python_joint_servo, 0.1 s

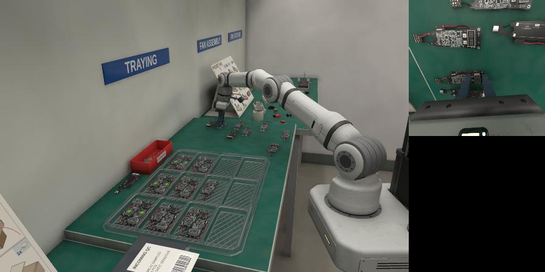R joints 61 64 35 7 75 -47, 457 -662 895, 15 -3 -99, 26 96 1, 25. Torso joints 430. Base. Camera 490 873 1410, 3 -93 -35, -100 -2 -3
arm.servo_j([1.063, 1.125, 0.607, 0.117, 1.309, -0.821])
arm.gripper.move(0.025)
torso.move(0.430)
base.move(0.000, 0.000, 0.000)

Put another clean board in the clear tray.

arm.servo_j([1.062, 1.127, 0.605, 0.117, 1.309, -0.819])
arm.gripper.move(0.009)
